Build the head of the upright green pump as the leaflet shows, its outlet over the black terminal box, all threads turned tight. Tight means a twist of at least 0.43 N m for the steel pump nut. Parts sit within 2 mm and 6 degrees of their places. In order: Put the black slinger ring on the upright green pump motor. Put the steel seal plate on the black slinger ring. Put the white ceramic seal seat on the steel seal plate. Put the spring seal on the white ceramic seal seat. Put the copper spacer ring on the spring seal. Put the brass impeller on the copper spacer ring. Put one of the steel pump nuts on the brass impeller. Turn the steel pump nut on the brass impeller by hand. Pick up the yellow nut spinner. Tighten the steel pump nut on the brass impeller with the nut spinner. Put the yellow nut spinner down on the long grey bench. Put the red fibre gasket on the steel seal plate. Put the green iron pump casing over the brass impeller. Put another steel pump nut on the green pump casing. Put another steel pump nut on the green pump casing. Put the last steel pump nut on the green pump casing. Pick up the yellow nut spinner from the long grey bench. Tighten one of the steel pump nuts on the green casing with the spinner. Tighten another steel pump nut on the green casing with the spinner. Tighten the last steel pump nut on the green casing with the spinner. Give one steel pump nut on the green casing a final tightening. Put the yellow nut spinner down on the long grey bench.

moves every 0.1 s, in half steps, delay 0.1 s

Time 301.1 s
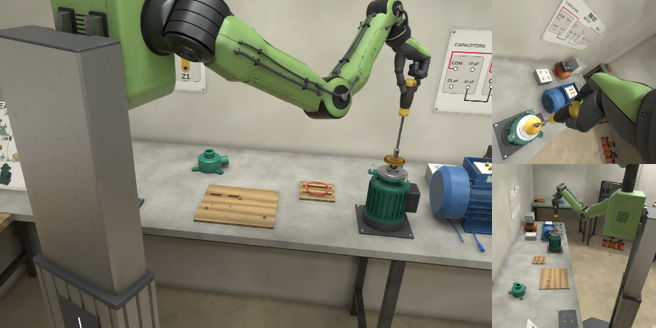C527 R608587528508598483591500542015t513526624i516566625m506545563r490543556e543579478

R503486499
R504484500t507541481i507460479
R506486500
R506490500
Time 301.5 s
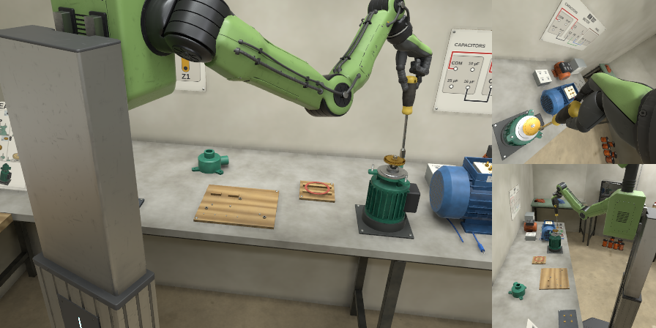C527 R608585528508598483591500542014t513526624i516566625m506545563r490543556e543578478

R504494500
hold
R500496500
hold
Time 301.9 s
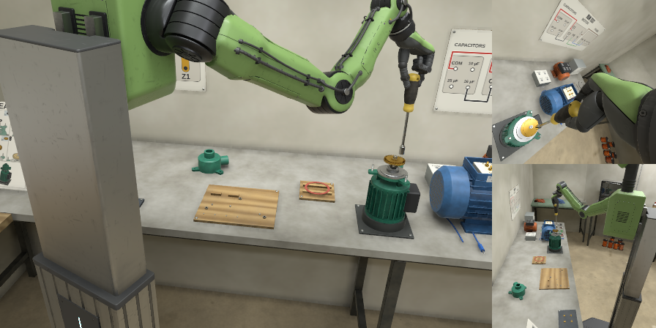C527 R609584528508598483591500542014t514526624i515566625m506545563r490543556e544576479

hold
B500500501
B500500510
B500500523
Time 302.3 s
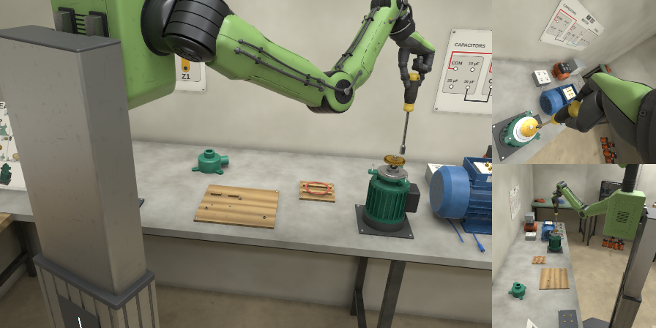C527 R609584528508598483591500542014t514526624i515566625m506545563r490543556e544576479

R499500504500498500500 B500500532
B500500526
hold
R500498496500500500500
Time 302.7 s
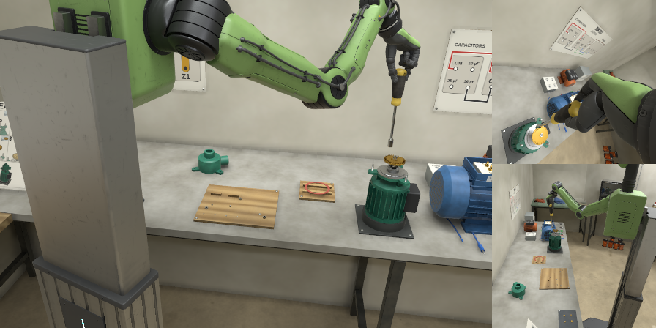C527 R604584541509598483587500549014t514526624i515566625m506545563r490543556e542576487

hold
hold
hold
hold
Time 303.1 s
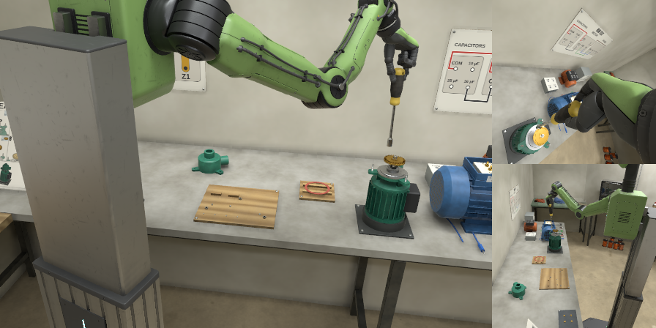C527 R604584540509598483587500549014t514526624i515566625m506545563r490543556e542576487

hold
Rt508541481
hold
hold
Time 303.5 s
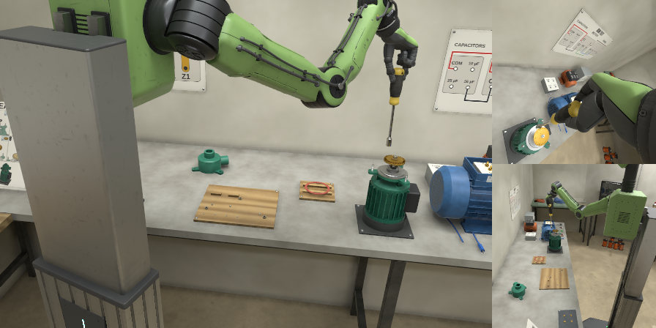C527 R603584541510598483587500549014t515526624i515566625m506545563r490543556e542576487

R506498485502510501500
R514498469504520501500t503541481
R518500458507528503500
R519500456508530501500
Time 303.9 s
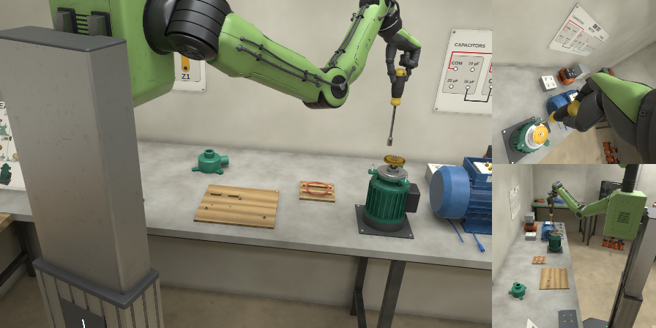C527 R605584538508598484590500543014t519526624i515566625m506545563r490543556e543576485

R516500457508530501500
R512500462506526500500t501541481
R508500469504522500500
R505500476502514501500
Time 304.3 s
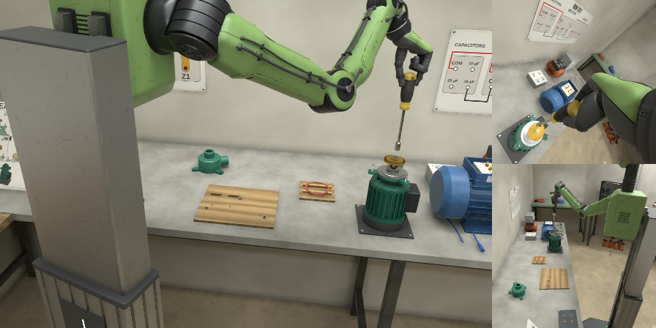C527 R608584529504599489597499523014t519526624i515566625m506545563r490543556e545576480

R503498486500508500500
hold
hold
hold
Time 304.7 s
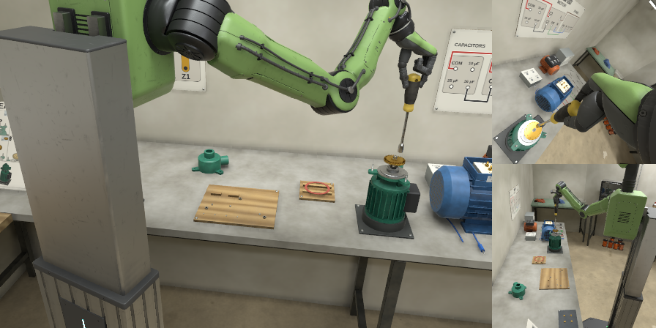C527 R609584526503599490599499516014t518526624i515566625m506545563r490543556e546576478

Rt501540481
R498500499500500500500
hold
hold
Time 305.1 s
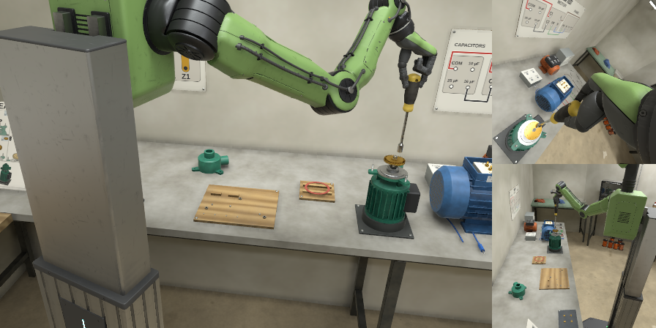C527 R609584526503599490599499516014t516527624i515566625m506545563r490543556e546576478

R499498502
hold
hold
R496502500
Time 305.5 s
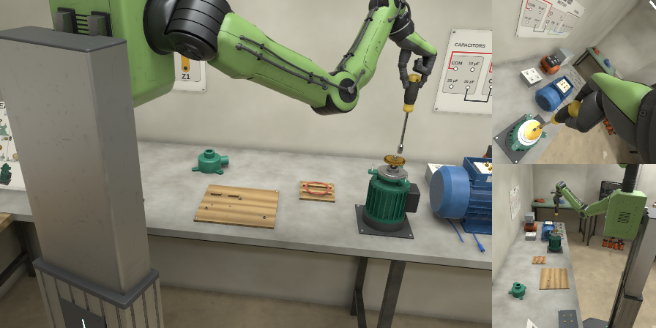C527 R609584526503599490599499516014t514527624i515567625m506545563r490543556e546576478

R493504502
R492506503
R492506505500498500500
R492506503
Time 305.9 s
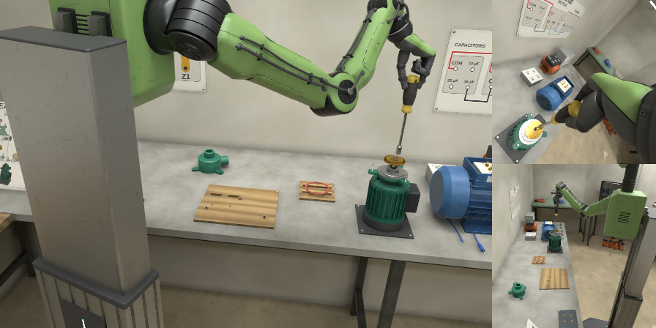C527 R608585527503599490599499516014t514527624i515567625m506545563r490543556e546577478

R495504502
R496502500
R497502501
hold
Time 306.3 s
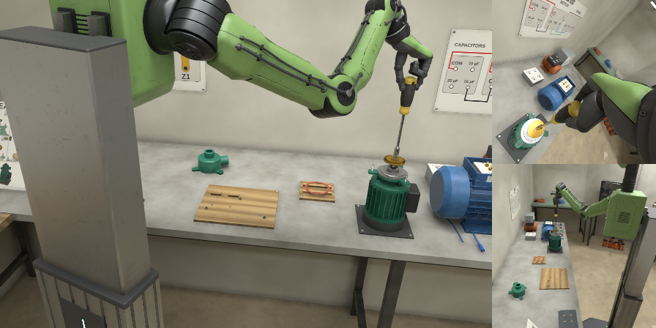C527 R607586527503599490598499517014t514527624i515567625m506545563r490543556e545578477

hold
Rt506540482i508459478
hold
hold
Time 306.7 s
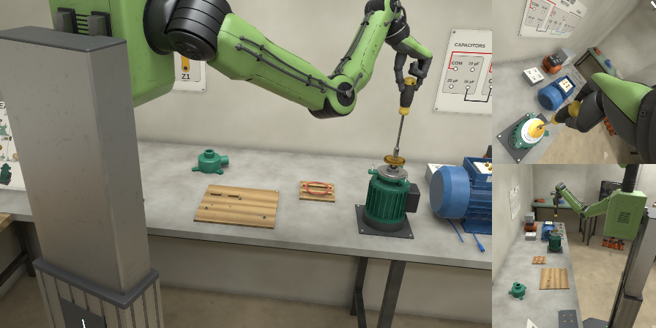C527 R607586527503599490598499517014t514527624i515566625m506545563r490543556e545578477

hold
hold
hold
R499500502
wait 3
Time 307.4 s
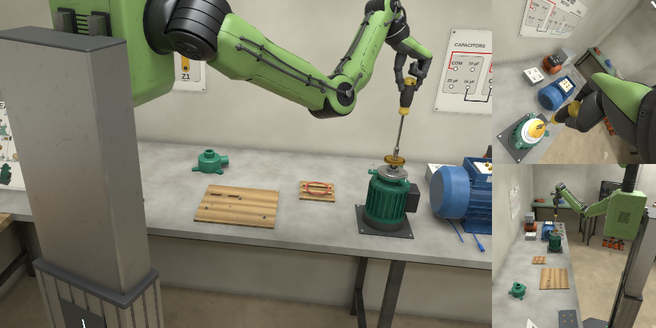C527 R607587527503599490598499517014t515527624i515566625m506545563r490543556e545578478

R499500497
R499502497
R499502497
R500502500
R500502500
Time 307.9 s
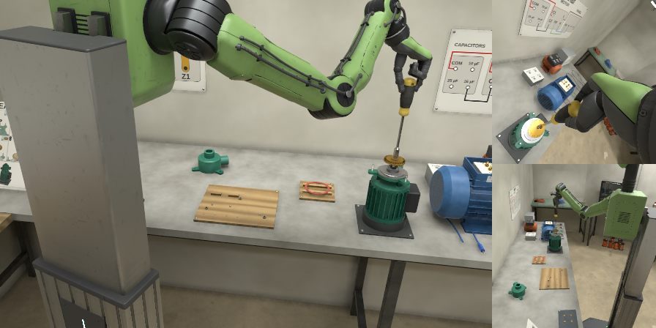C527 R607587527503599490599499517014t515527624i515566625m506545563r490543556e545579477

hold
R498502499
R498502499500502500500
hold
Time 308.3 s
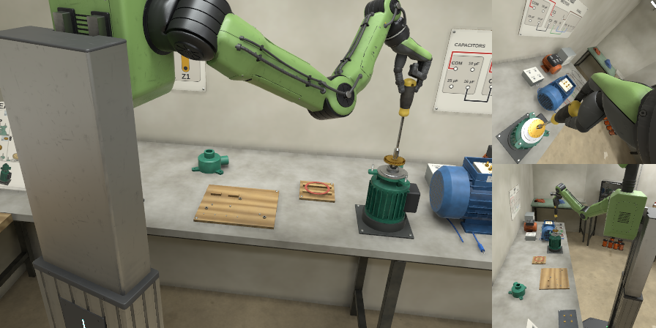C527 R607587527503599490599499517014t515527624i515566625m506545563r490543556e545579477

hold
R501502503t505538484i507462481r500500499
R501500503500498500500t504530489i506469487m500500499
R500500504t503523493i504475491
Rt502519495i503480494
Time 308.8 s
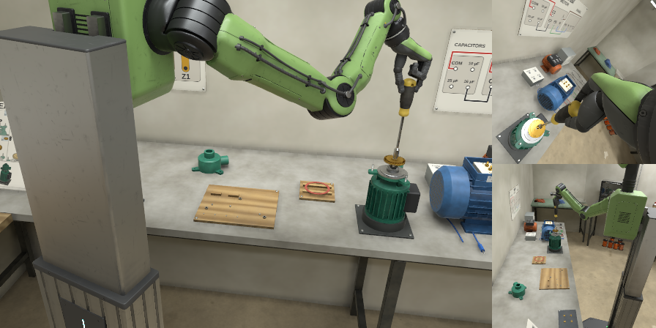C527 R607587527503599490599499517015t515526624i515566625m506545562r490543555e545579477

Rt502516496i503483495
Rt501514497i502485496
Rt501513497i502487496m500500501
Rt501512498i502488497
Rt500504499i500496499
Rt500498500i500502500m500500501r500499502
Rt500496500i500505500m500500502
Rr500499503
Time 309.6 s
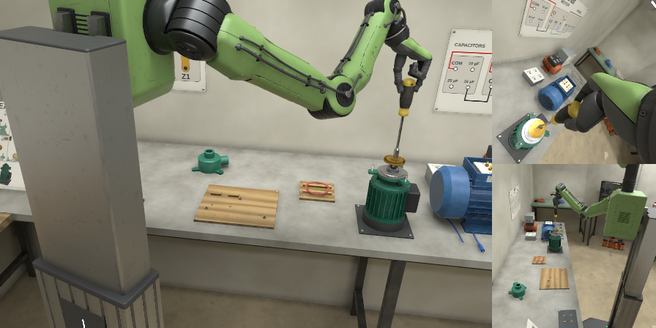C527 R607587527503599490598499517018t515523625i515567626m506545563r490543556e545579477

Ri500502500m500500502
Rm500499502r500500502
hold
Rt500502500i500498500m500500502r500500501
Rt500505500i500494500r500500501
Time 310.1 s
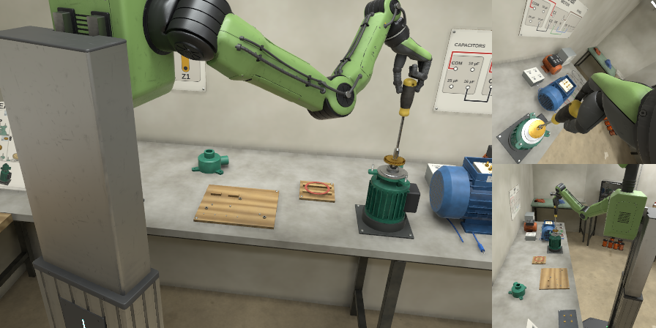C527 R607588527503599490598499517022t515520625i515571626m506544566r490542559e545579477

Rt501508499i501491499
Rt499508499i501491499m500500501r500500501
hold
Rt497507499i503493499
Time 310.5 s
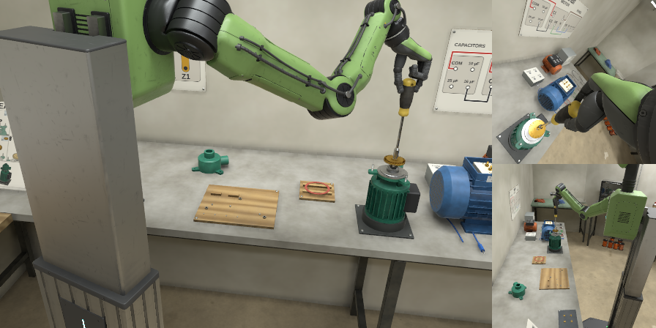C527 R607588527503599490598499517017t515524625i515567626m506545567r490542560e545579477

Rt496507499i505493498
Rt494508499i506492498m500500501
Rt494509499i506492498
Rt495511499i506491498r500500501
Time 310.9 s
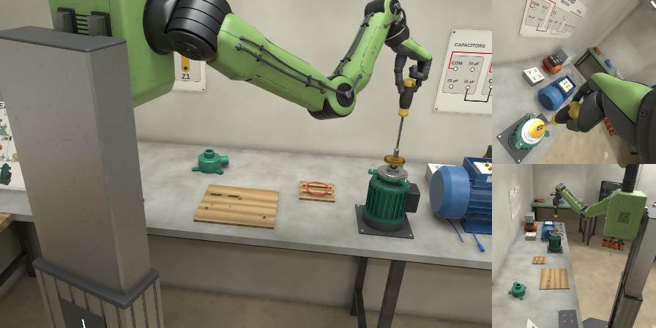C527 R607588527503599490599499517016t509524625i520566626m506545568r490542561e545579477

Rt496511500i504490499
Rt497511500i502490499
Rt497505500i503496500
Rt497502499i503499499
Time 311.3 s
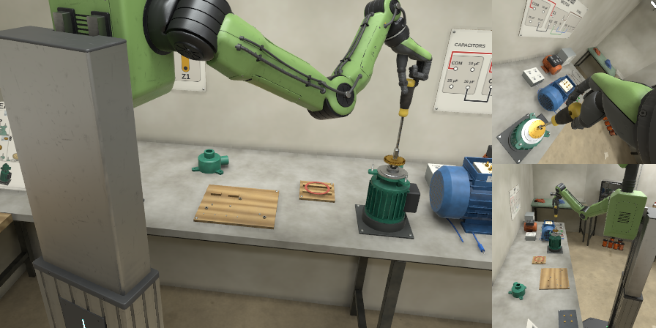C527 R607587528503599490598498517009t500529625i529562626m506544569r490542561e545579477

Rt496500499i503500499
Rt499497500i501502500
Rt505493500i496506500
Rt513491500i488508500
